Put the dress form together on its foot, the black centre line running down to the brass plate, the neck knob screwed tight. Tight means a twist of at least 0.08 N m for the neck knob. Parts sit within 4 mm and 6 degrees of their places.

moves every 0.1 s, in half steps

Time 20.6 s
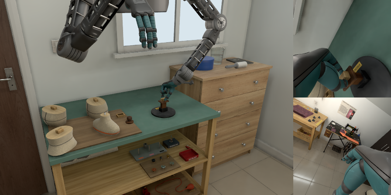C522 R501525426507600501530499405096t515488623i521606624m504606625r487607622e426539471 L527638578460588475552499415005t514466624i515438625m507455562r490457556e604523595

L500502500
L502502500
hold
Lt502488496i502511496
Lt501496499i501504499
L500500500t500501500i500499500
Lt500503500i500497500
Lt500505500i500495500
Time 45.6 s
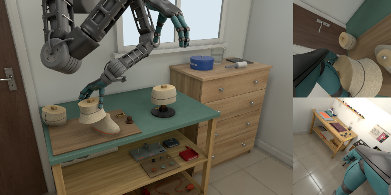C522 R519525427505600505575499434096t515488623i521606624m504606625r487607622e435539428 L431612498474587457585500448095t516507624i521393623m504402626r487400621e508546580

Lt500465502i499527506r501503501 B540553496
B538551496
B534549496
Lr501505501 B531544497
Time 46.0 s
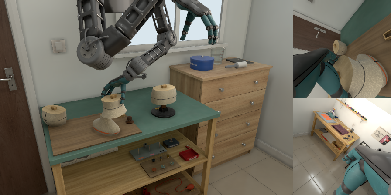C522 R543525439505600505575499433096t515488623i521606624m504606625r487607622e459539441 L456612512474587458585500447096t515508624i521390623m504402626r488400622e534546593

B528538497
B523532498
B518525498
B512517499
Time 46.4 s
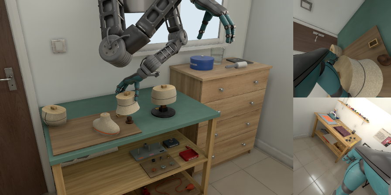C522 R561525448505600505574499433096t515488623i521606624m504606625r487607622e474539449 L475612522473587458584500446096t515508624i521391623m504402626r488401622e550546600

B505508499
hold
hold
hold
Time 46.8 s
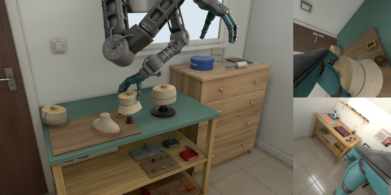C522 R563525449505600505574499433096t515488623i521606624m504606625r487607622e476539451 L476612523473587458584500446096t515508624i521391623m504402626r488401622e552546602

Lt502463502i498530506m500502500r500503500
hold
hold
L511484513500502500500
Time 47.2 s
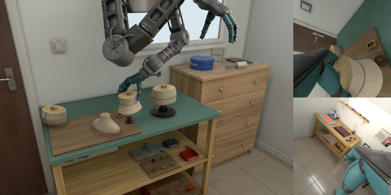C522 R563525449505600505574499433096t515488623i521606624m504606625r487607622e476539451 L477612523473587458584500446096t515508624i521393623m504402626r488401622e552546602

L525468526500506500500
L540456540500510500500
L548446548500512500500
L553442556500512500500
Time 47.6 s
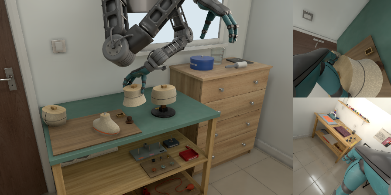C522 R563525449505600505574499433096t515488623i521606624m504606625r487607622e476539451 L484603531471587460580500441096t516508624i521393623m504402626r488400622e561542609

L556446558502512500500
L558456561502514500500
L561468564502516500500
L564482568500516500500
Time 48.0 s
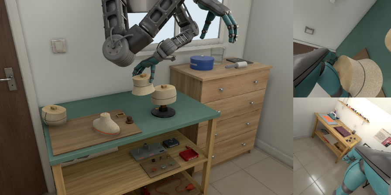C522 R563525449505600505574499433096t515488623i521606624m504606625r487607622e476539451 L495594543467587463575500434095t516508624i521393623m504402626r488400622e571535620

L567492571500516500500
L569498572502516500500
L569500572502516500500
L567500571502516500500
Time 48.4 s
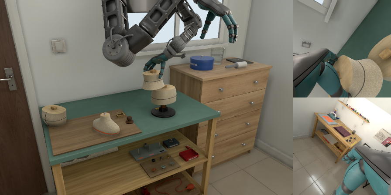C522 R563525449505600505574499433096t515488623i521606624m504606625r487607622e476539451 L512592561462587468565500424095t516507624i521393623m504402626r488401622e578524634

L567500571500518500500
L563504566500516500500
L554508558502512500500t501465502i499529505r500502501
L537510542502508500500
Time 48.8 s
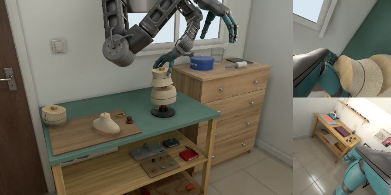C522 R563525449505600505574499433096t515488623i521606624m504606625r487607622e476539451 L525593576459587473556501417095t516507624i521393624m504402626r488400622e580514644

L525510524500506500500r500504501
L512508511
hold
hold
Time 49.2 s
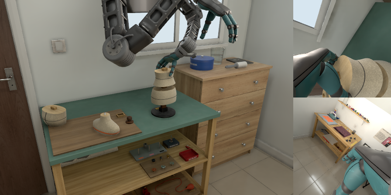C522 R563525449505600505574499433096t515488623i521606624m504606625r487607622e476539451 L528595579458587474554501416094t516507624i521395624m504402626r487400622e580513646

hold
hold
L499504498498502500500
L499508498
L499510498
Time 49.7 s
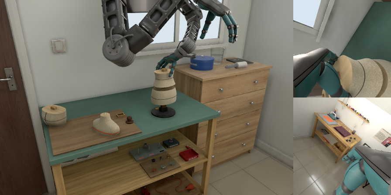C522 R563525449505600505574499433096t515488623i521606624m504606625r487607622e476539451 L528596579458587474553500415094t516507624i521395624m504402626r487400622e580513645

L500508500
L500508500
L500508500
L500510500
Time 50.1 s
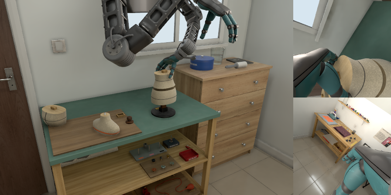C522 R563525449505600505574499433096t515488623i521606624m504606625r487607622e476539451 L528598579458587474553500415094t516507624i521395624m504402626r487401622e580514644

L500510502
L500510502
L500510500
L500512500
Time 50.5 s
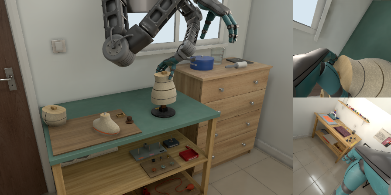C522 R563525449505600505574499433096t515488623i521606624m504606625r487607622e476539451 L528601579458587474553500415094t516507624i521395624m504402626r487401622e579515644

L500510500
L500506500
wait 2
L500500500t500474503i500521505r500503500
Lt500491502i500507502m500501500r500501500
L500498500t500501500i500500499m500499500r500499500
Lt500502500i500499499m500497500r500497500
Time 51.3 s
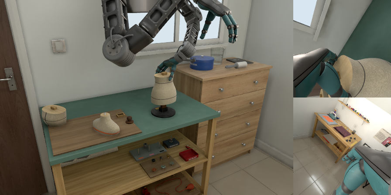C522 R563525449505600505574499433096t515488623i521606624m504606625r487607622e476539451 L528602579458587474553500415096t515510623i521393623m504402626r487400622e579516643

Lt500503499i500496497m500494500r500496500
L500496500t500509496i500489493m500488497r500489497
L500484500t500509496i500489493
L500470500t500505497i500495497
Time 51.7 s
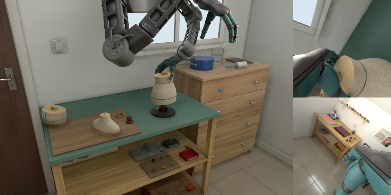C522 R563525449505600505574499433096t515488623i521606624m504606625r487607622e476539451 L528600579458587473553500415096t516518620i521384617m504391624r487390620e579515644

L500454500t501500500i500503503r500498499
L500444500i500507505
L502448500i500506504
L500460500t499499500
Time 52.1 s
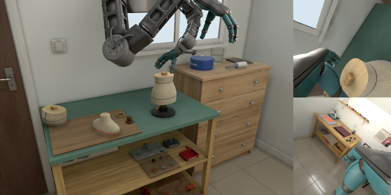C522 R563525449505600505574499433096t515488623i521606624m504606625r487607622e476539451 L528589579458587474553500415096t516518620i521388621m504389623r487388619e580511647

L498478500500500502500
hold
hold
L500500500
B500499500
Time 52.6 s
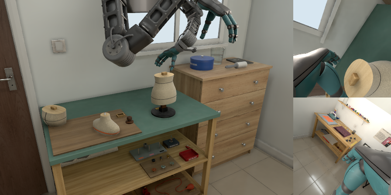C522 R563525449505600505574499433096t515488623i521606624m504606625r487607622e476539451 L528587579457586473553500415096t515517620i521389621m504389623r487388619e581510648

B497496500
L500500498 B493491500
B489484500
B484477500
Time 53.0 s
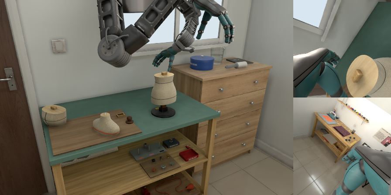C522 R559525447505600505574499433096t515488623i521606624m504606625r487607622e472539449 L524586577457586473553500415096t515517620i521389621m504389623r487388619e576510646

B479471500
B475465501
B472460501
B469455500
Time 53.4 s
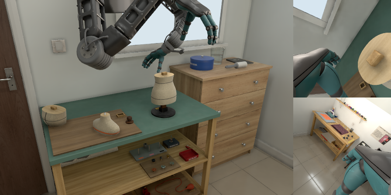C522 R540525437505600505574499433096t515488623i521606624m504606625r487607622e456539440 L505586567457586473553500415096t515517620i521389621m504389623r487388619e560510637

B466451500
B463448500
B462446501
B461444501
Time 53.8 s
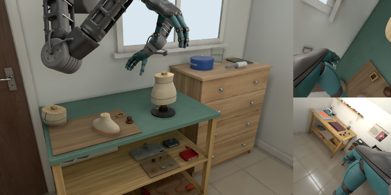C522 R516525424505600505574499433096t515488623i521606624m504606625r487607622e432539427 L480587554457586473553500415096t515517620i521389621m504389623r487388619e536510625

B460443500
B459443500
B460443501
B461444501
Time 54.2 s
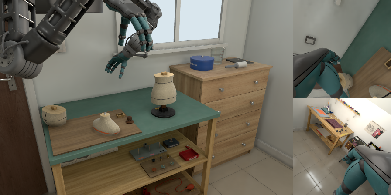C522 R488525410505600505574499433096t515488623i521606624m504606625r487607622e405539413 L453587539457586473553500415096t515517620i521389621m504389623r487388619e508510610

B462447500
B464450500
B467453500
B470458500
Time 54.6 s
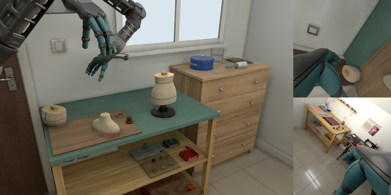C522 R465525398505600505574499433096t515488623i521606624m504606625r487607622e380539400 L429587527457586473553500415096t515517620i521389621m504389623r487388619e484510598

B474463501
B478468501
B481474500
B486480500
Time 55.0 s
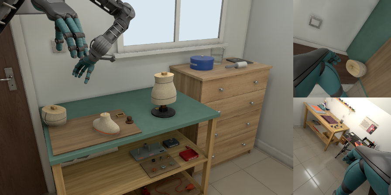C522 R450525390505600505574499433096t515488623i521606624m504606625r487607622e365539392 L414587520457586473553500415096t515517620i521389621m504389623r487388619e468510590

B491486500
B495494500
hold
hold
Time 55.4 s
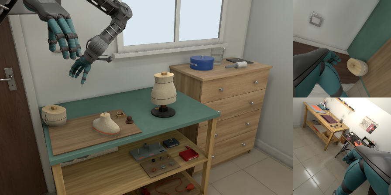C522 R448525389505600505574499433096t515488623i521606624m504606625r487607622e361539390 L412587519457586473553500415096t515517620i521389621m504389623r487388619e464510588

hold
hold
hold
hold
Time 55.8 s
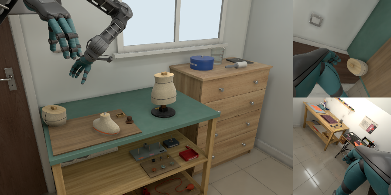C522 R448525389505600505574499433096t515488623i521606624m504606625r487607622e361539390 L412587518457586473553500415096t515517620i521389621m504389623r487388619e464510588

L493504503503492497500t500505497i500494496m500494495r500494496
L484510507506484493500t497506497
L475514511506476491500t498505497
L470518514509472490500t500503498i500498499m500498499
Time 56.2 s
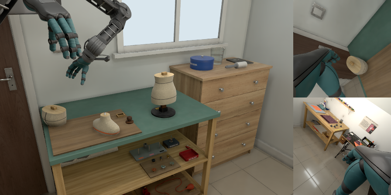C522 R448525389505600505574499433096t515488623i521606624m504606625r487607622e361539390 L409589520466590472565500424096t513522617i521384617m504383618r487382615e463510590

L468520515511468488500t502501499
L468520513511468488500
L468520513511468488500
L468520513512466491500
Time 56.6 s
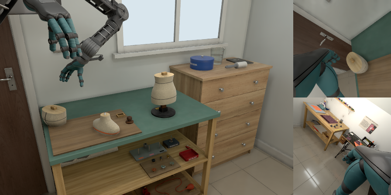C522 R448525389505600505574499433096t515488623i521606624m504606625r487607622e361539390 L402594523481594473581500442096t515523617i521383617m504382619r487382615e458510594

L468520513514466491500
L468520513514468491500
L469520511514468493500
L469520511514468495500
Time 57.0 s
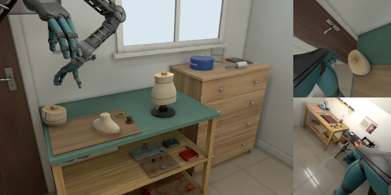C522 R448525389505600505574499433096t515488623i521606624m504606625r487607622e361539390 L396598525491598480592500461096t515523617i521383617m504382619r487382615e454512596

L471520512515468495500
L469522511515466495500
L469522511515466495500
L471520512515468497500
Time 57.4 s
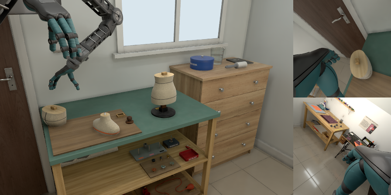C522 R448525389505600505574499433096t515488623i521606624m504606625r487607622e361539390 L390603528498600490599500486096t515523617i521383617m504382619r487382615e449514597

L473520512516468500500
L471520512516468500500
L471522512516468502500
L471522512514466501500
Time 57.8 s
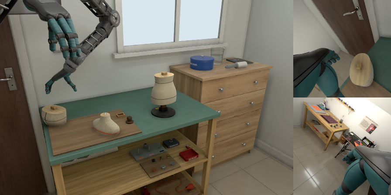C522 R448525389505600505574499433096t515488623i521606624m504606625r487607622e361539390 L383608531499600504599501514096t515523617i521383617m504382619r487382615e445517599

L473522512514466501500
L471520512516468504500e487506503
L473520510515468506500
L475522511515468506500
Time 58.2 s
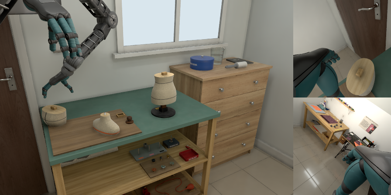C522 R448525389505600505574499433096t515488623i521606624m504606625r487607622e361539390 L376613534493599515592501539096t515523617i521383617m504382619r487382615e441518600

L472522514515468508500
L473522512513466507500
L473522512512466509500
L474522512512468509500
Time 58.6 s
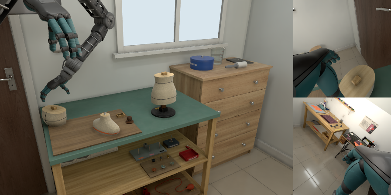C522 R448525389505600505574499433096t515488623i521606624m504606625r487607622e361539390 L370617537484596522581501558096t515523617i521383617m504382619r487382615e437519601

L474522512512468509500
L474522512512468511500
L474522514511468513500
L476520513510468511500
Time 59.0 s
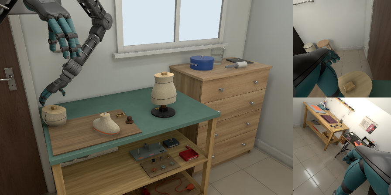C522 R448525389505600505574499433096t515488623i521606624m504606625r487607622e361539390 L364622540470592525565501576096t515523617i521383617m504382619r487382615e433520602

L481518512506474510500
L484514508504480507500
Le503502497
hold
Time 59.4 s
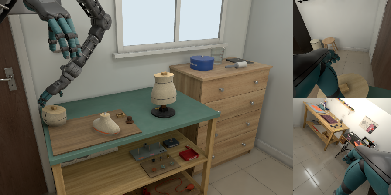C522 R448525389505600505574499433096t515488623i521606624m504606625r487607622e361539390 L361625541461589523552500585096t515523617i521383617m504382619r487382615e431520602

L500500500500500500500
hold
hold
hold
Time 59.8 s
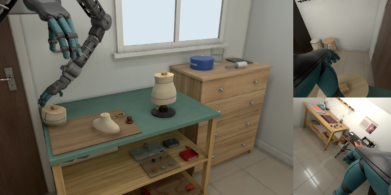C522 R448525389505600505574499433096t515488623i521606624m504606625r487607622e361538390 L360625542461589523552500585096t515523617i521383617m504382619r487382615e432520602

L500508500
L500520500
L500528498
L500534500500500502500
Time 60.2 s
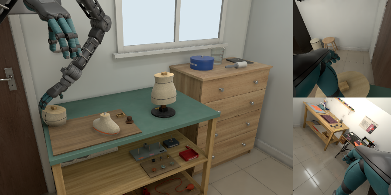C522 R448525389505600505574499433096t515488623i521606624m504606625r487607622e361538390 L360629541461589523552501585096t515523617i521383617m504382619r487382615e431522600

L500542500
L502548500
L500548500
L502544500t500497502i500505503m500505503r500505503
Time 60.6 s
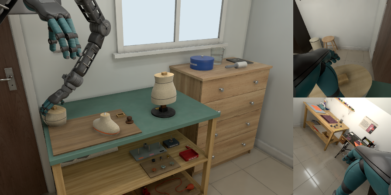C522 R448525389505600505574499433096t515488623i521606624m504606625r487607622e361538390 L360639541460589523552501585096t515523617i521383618m504383619r487382615e431528595

L500532500t500496503
L500522502
Lt500498501i500501500m500501500
Lt500488503i500506502m500503500
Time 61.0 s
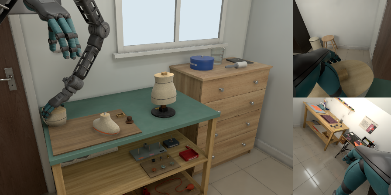C522 R448525389505600505574499433096t515488623i521606624m504606625r487607622e361538390 L360643541460589523552501585096t515519619i521388620m504387621r487387618e429531592

Lt500498500i500501500m500501500
Lt500490502i500507503m500505502r500506503
Lt500481504i500512504m500508503
Lt501467504i499519505m500511503r500505503
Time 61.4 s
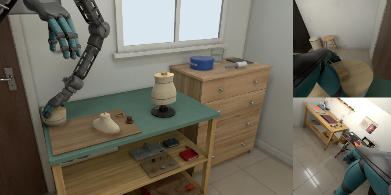C522 R448525389505600505574499433096t515488623i521606624m504606625r487607622e361538390 L360643541460589523552501585096t515512621i521394623m504391622r487390620e429531592

Lt500467503m500511502r500506502
Lt500466503i499517504m500512502r501507502
Li499518504m500513502r501508502
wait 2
Lt499466502
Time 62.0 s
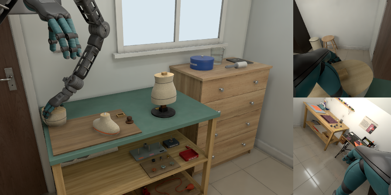C522 R448525389505600505574499433096t515488623i521606624m504606625r487607622e361538390 L360643541460589523552501585096t516511622i521395624m504391623r487391620e429530592

hold
L498494500
L499482498t497467502m501513502e513492505
L498470500
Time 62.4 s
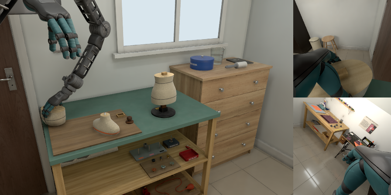C522 R448525389505600505574499433096t515488623i521606624m504606625r487607622e361539390 L360640541460589523552501585096t517509623i520394623m503390623r487389620e430530593

L502462500
L501454502t496469501i500521504m501515502r501509502
L507454506500504500500
L522456520500508500500
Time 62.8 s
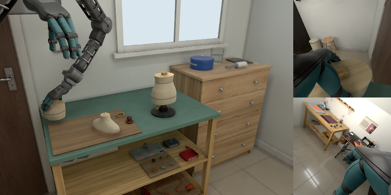C522 R448525389505600505574499433096t515488623i521606624m504606625r487607622e361539390 L361632542461589524553501585096t517508624i521393623m503389623r487388620e433524598

L535458533500514500500t495471501m502517502
L555458548500522500500
L567460557500526500500
L572460560500528500500
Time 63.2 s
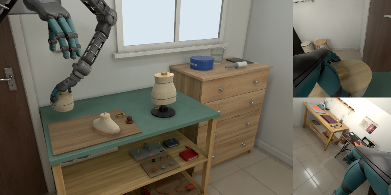C522 R448525389505600505574499433096t515488623i521606624m504606625r487607622e361539390 L372623552465589529565501576096t515508623i521393623m504389623r487388619e440514604

L575458559501530502500
L577458555501530502500
L580458554500530500500
L578458553500530500500
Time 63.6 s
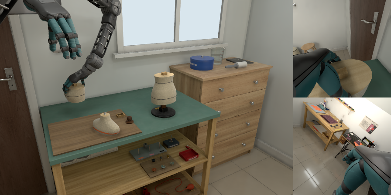C522 R448525389505600505574499433096t515488623i521606624m504606625r487607622e361539390 L391613567474589537583501556096t515508623i521393623m504389623r487388619e447501608

L581458550502532500500i500522504r501511503
L584458544502532500500
L585456542500532500500
L585456541500532500500
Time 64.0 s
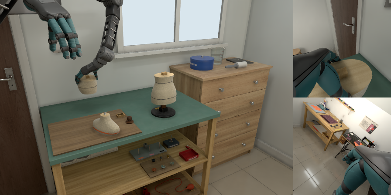C522 R448525389505600505574499433096t515488623i521606624m504606625r487607622e361539390 L410604577483589542594501535096t515508623i521393623m504389623r488388619e449489611

L586456537502532500500
L587456533502532500500
L589456531502532500500t495472501r501512503
L590456527500532500500
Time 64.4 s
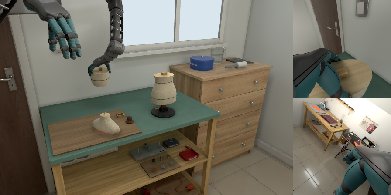C522 R448525389505600505574499433096t515488623i521606624m504606625r487607622e361539390 L430594584494589545599501511096t515508623i521393623m504389623r488388619e450481612

L591456523500532500500
L592456520502532499500
L593456516502532499500
L594454512500532500500
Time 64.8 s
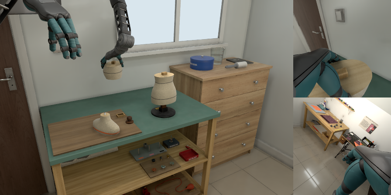C522 R448525389505600505574499433096t515488623i521606624m504606625r487607622e361539390 L448586588504589545599501489096t514508623i521393623m504389623r488388619e451476613

L594454510500532500500t497472501
L593456505502534500500
L594458502502534499500
L597462498500532498500
